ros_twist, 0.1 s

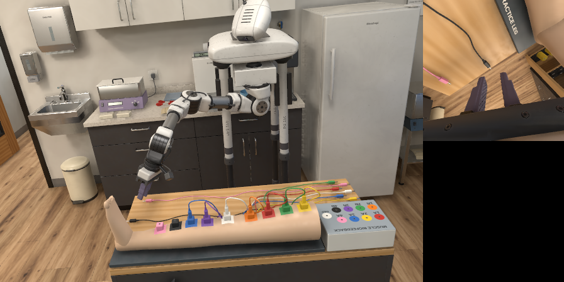R 753 -506 998, 7 -43 -90, 93 -29 21, 25. Base. Camera 1872 -174 1712, -91 -4 -42, 0 100 -9

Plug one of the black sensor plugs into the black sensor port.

twist: {linear: {x: -0.028, y: -0.115, z: -0.135}, angular: {x: -0.57, y: 0.54, z: 0.55}}
gripper: {position: 0.025}
cmd_vel: {linear: {x: 0.000, y: 0.000}, angular: {z: 0.00}}
